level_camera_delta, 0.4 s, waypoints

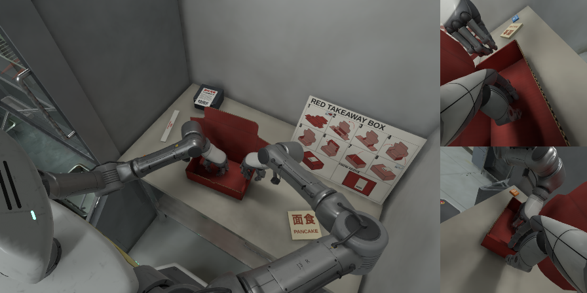R 107 931 509, 4 100 -2, -88 5 47, 16, tips 16 33 134, 24 65 134, 7 67 134, -11 68 130. L -44 1007 580, -13 99 3, -96 -13 24, 21, tips 16 -32 134, 25 -69 135, 6 -70 135, -12 -70 132. Base. Camera 1827, -2 82 58, 100 2 0

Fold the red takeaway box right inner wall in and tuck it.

R504520499500500500505t500498501i501505502m500502501r500501501 L496513500500502502510t500499499i503482503m500500501 B500500500
